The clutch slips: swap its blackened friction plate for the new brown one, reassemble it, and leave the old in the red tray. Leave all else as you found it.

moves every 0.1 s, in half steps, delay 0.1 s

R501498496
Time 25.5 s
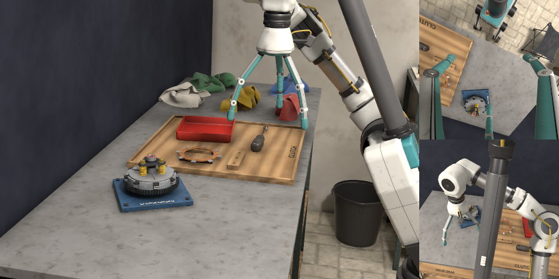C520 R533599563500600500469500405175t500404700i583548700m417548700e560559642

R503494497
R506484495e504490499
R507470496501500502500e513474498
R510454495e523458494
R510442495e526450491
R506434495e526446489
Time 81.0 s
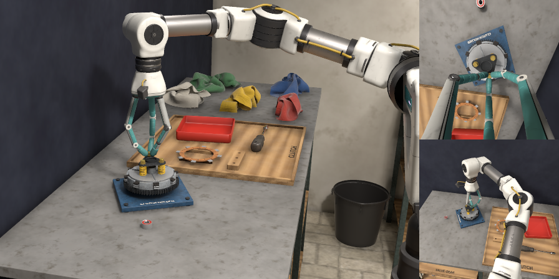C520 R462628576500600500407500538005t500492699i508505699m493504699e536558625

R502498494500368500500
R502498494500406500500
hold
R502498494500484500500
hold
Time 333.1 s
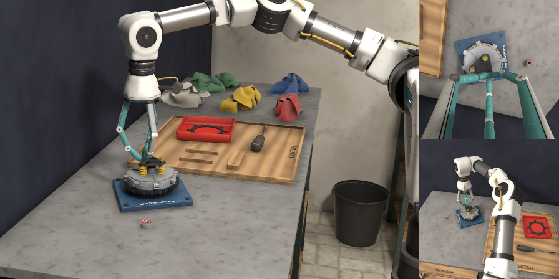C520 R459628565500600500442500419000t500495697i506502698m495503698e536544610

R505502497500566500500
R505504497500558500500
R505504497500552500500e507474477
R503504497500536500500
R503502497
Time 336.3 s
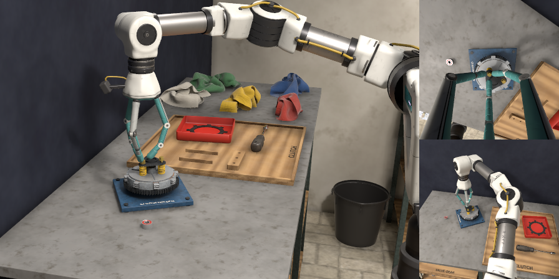C520 R459627565500600500506500600016t500486699i513507700m487507699e533555615

R503498497500356500500
R503498497500356500500
R501502496500356500500
R502506499500364500500
R502506499500404500500
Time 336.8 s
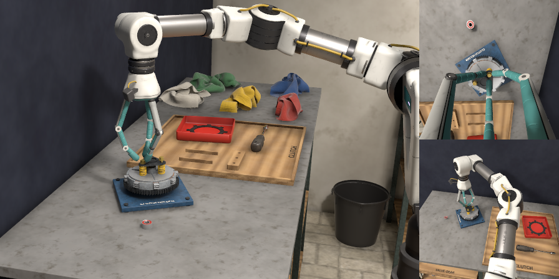C520 R459627565500600500416500554016t500486699i513507700m487507699e533558616

R502504499500450500500
hold
hold
hold
R501500496t500502500i497499500m502499500
Rt500505500i495498500m504498500
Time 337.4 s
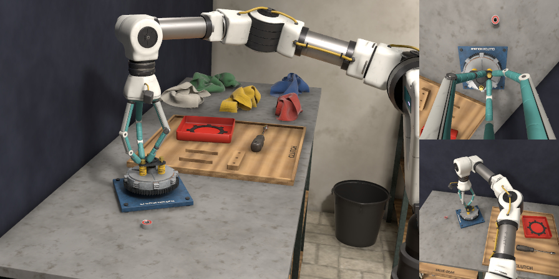C520 R459628565500600500403500524015t500486699i512507700m488507699e533559616

Ri496497500
R502500499500506500500t500505500i496497500m504498500
R502498499500546500500t500501500i500499500m504498500
R502498499500592500500t500502499i496498498m503498499e501492496
R502498499500628500500t500507497i489494495m508495496
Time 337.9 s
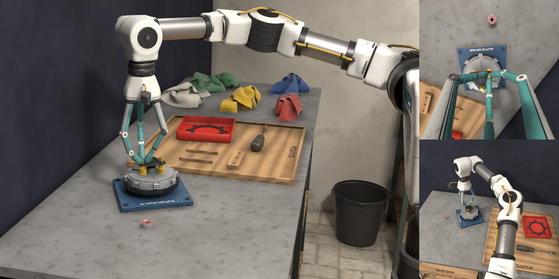C520 R459628565500600500411500545007t500490700i509505700m492506700e533558616

R503498497500640500500t500511496i484492493m512492494
R503500497500644500500t500511496i484493494m512491494
R502502499500644500500t500505498i490495496m507495497
R503502497501644498500t500505498i489495496m508494496
R503502497501644498500t500506498i488494495m510494496e500492492
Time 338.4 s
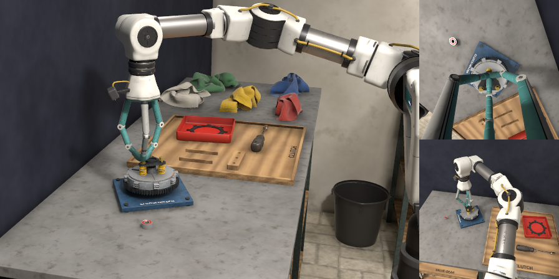C520 R459628565500600500495500600000t500495697i506502698m495504698e533556615

R503502497501644498500t500507497i486493494m511493495
R503502497502644501500
R503502497502644501500
R503502497500644500500
R503502497500644500500
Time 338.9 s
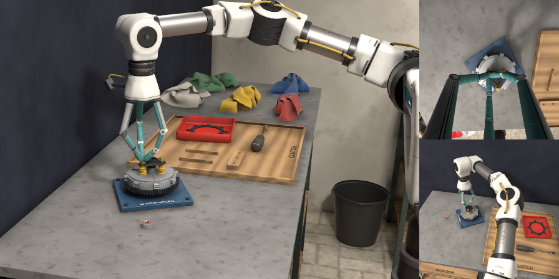C520 R459628565500600500585500552000t500495697i506502698m495503698e534553614

R503502497500644500500
R503502497500644500500
R503502497500644500500e500486492
R502502499500644500500
R501502498501644498500
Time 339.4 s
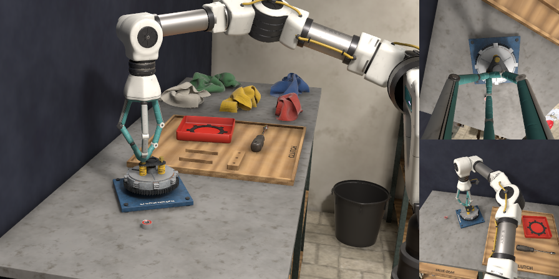C520 R459628565500600500587500450000t500495697i506502698m495503698e535550613

R502502499501644498500
R502502499500644500500
R502502499500644500500
R502502499500642500500e503484488
R502502499500642500500
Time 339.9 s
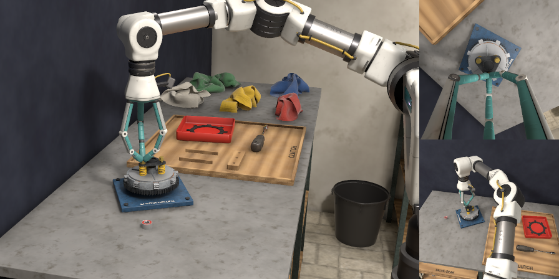C520 R459628565500600500499500400000t500495697i506502698m494503698e535547612

R502502499500638500500
R502502499500614500500
R502502499500586500500
R502502499501562498500
R502502499501554498500
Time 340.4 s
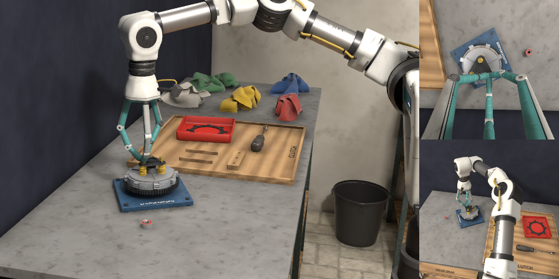C520 R459628565500600500425500434000t500495697i506502698m495503698e536543610

R505502497501550498500e499490483
R505502497500542500500e505472474
R505502497500526500500
hold
R502502499500504500500
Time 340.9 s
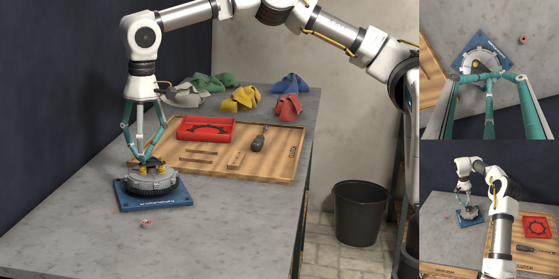C520 R459628565500600500412500453000t500495697i506502698m494504698e538539607

hold
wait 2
R502498499t500507498i488494495m510493496
R503494497502492501500t500501500i495498498m504497498
R503492497502456501500t500494502i503503501m496501501e493520510
R503490497500416500500t500491502i507505502m493503502e487540523
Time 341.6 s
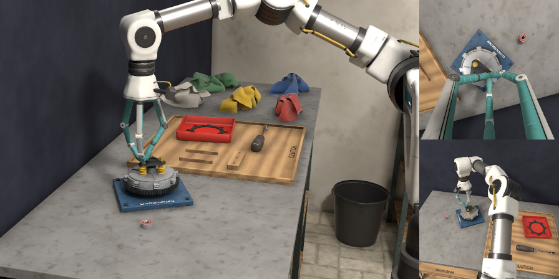C520 R459627565500600500415500448001t500493698i506503698m494504698e538539607

R502492499500386500500m493504502e486542525
R502496501500376500500e489534518
R502496499500374500500i501501500m499501500
R503496497500374500500
R501498498500374500500
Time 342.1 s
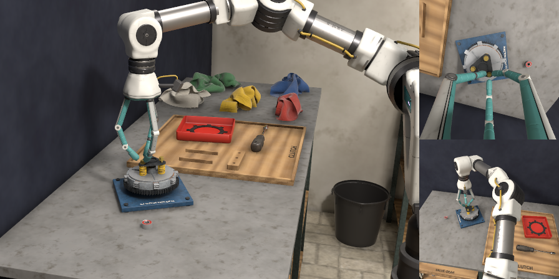C520 R459627565500600499477499403016t500486699i512507700m488507700e536545611

R501498498502372501500
R503498497502372501500
R503500497502372501500
R502502499500374500500
R501506498500380500500
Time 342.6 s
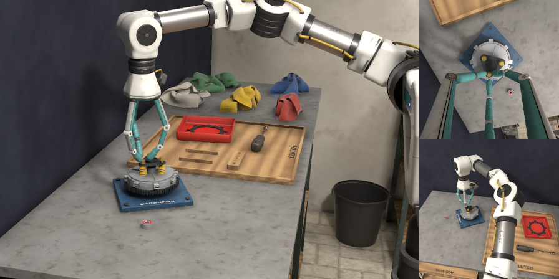C520 R459627565500600500566500425016t500486699i512507700m488507699e535549613

R503506497500414500500
hold
R503498497
hold
hold
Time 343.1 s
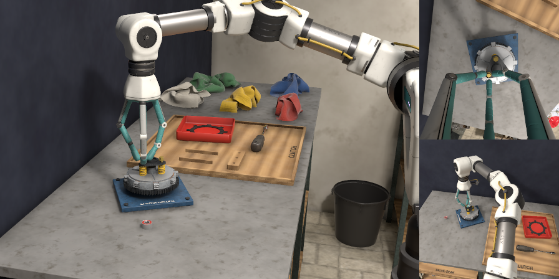C520 R459628565500600500593500463016t500486699i512507700m488507699e534551613

R501500498t500503500i497498500m502498500
R501502498t500505500i495497500m504497500
Rt500505500
R502500499500506500500t500505500i496497500m504498500
R503500497500542500500t500499500i499500500m505498500
R503500497500584500500t500504498i495497498m505497498e500492494
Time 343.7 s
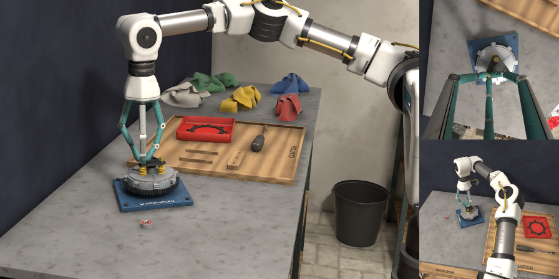C520 R459628565500600500590500457006t500490700i508504700m492505700e534551613

R503500497500614500500t500508497i490495496m508495496
R502500499500626500500i490496496
R502502499500630500500t500506498
R501504498500632500500t500505498i492496497m507495497
R502504499501632498500t500505498i491495496m508494496
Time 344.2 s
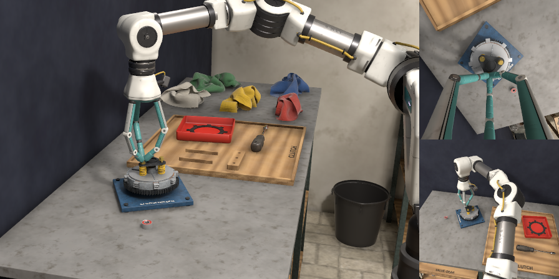C520 R459628565500600500523500403000t500495698i505502698m495504698e535547612

R502504499501630498500t500506498i489495496m509493496
R502504499500630500500t500508497i488494495m510492495e500486485
R502504499500624500500t500509497i486494495m512490495
R502504499500588500500t500510496i485493494m512489494
R502504499500548500500t500511496i484492493m513487493
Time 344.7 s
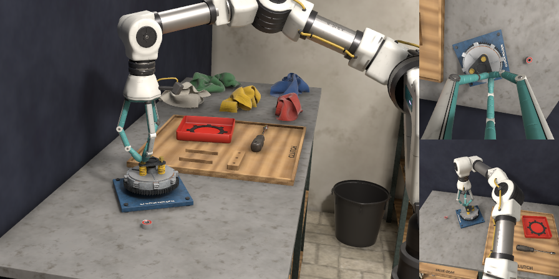C520 R459628564500600500438499421000t500494698i505501698m498507698e536544610

Rt500512495i483492492m514486492
Rt500513495i482491492m514486492
hold
Ri482492492
Rt500508497i488495495m508489495
Rt500498500i499501499m497496499
Rt500492502i506506502m490500502
Rt500491502i507506502m489500502
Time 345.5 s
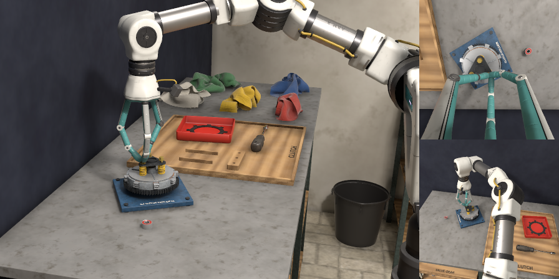C520 R459628564499600499433499426002t500494697i507503698m495506698e536543610

Rt500490503m491502502
R502500499m497501500
hold
hold
R502496499t500500499
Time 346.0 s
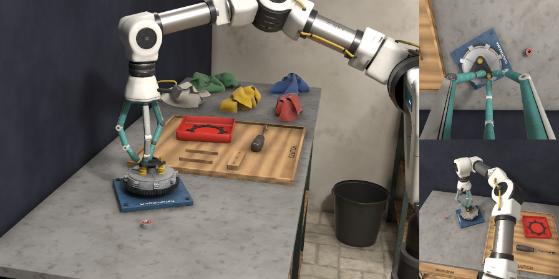C520 R459629565500600500433500426017t500484700i512507700m487507699e536544610

R503492497500492500500
R501488496500454500500t500501500
R501482496500408500500
R501480498500376500500t500501500
R502480499502364501500
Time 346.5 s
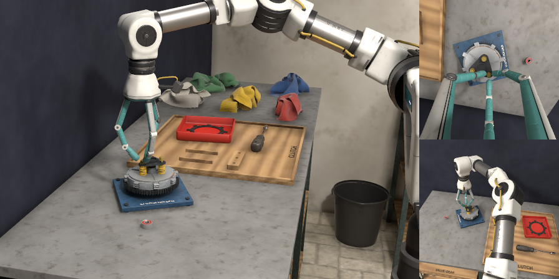C520 R459626565500600499469499405016t500485700i512507700m487507699e536545611

R502484499502360501500
R503488497500358500500
R505492497500358500500
R506494500500360500500
R512496501502360501500e499512510
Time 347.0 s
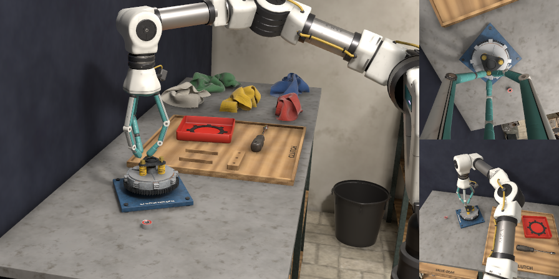C520 R459624565500600500566500425016t500486699i512507700m487507699e535548613

R516498501500360500500e501508517
R520498502500360500500
R524498503500360500500
R528498504500358500500
R530498504500358500500
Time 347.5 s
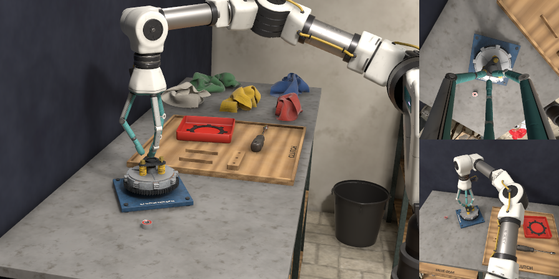C520 R464624566500600500595500530016t500486699i512507700m487507699e536549618

R527498506500358500500
R526498505500360500500e505510524
R524498503500360500500e504512522
R522498502500360500500e505510520
R518498501500360500500
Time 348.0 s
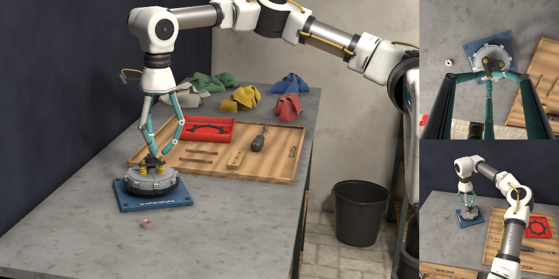C520 R469624567500600500532500595016t500486699i512507700m487507699e538550624

R512498501500360500500
R507498498500360500500
R504500499500360500500
R501504498500358500500
R502510499500358500500e495518503
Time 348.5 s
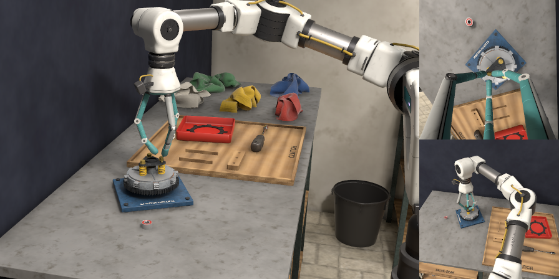C520 R470624568500600500434500575016t500486699i512507700m487507699e538554626

R501516496500358500500
R501520496500368500500
R501516496500406500500
hold
R502498499502484501500
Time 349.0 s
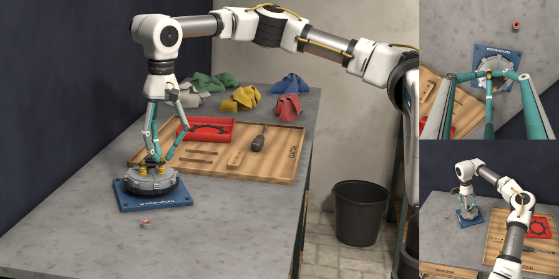C520 R470628568500600500400500503016t500486699i512507700m487507699e537558627

hold
hold
R501500496500500500500t500502500i497498500m502499500
Rt500505500i495497500m504498500
hold
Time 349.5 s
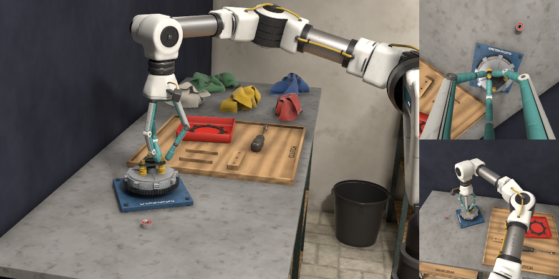C520 R470628568500600500400500501009t500489699i509505700m490506699e537558627

R502500499500508500500t500505500i495497500m504498500
R502500499500550500500t500500501i500500499m500500501
R502500499500596500500t500504498i493496497m505497498
R502500499500632500500t500509496i487493494m511493495
R501498498500644500500t500512495i482491493m515490493e503486497
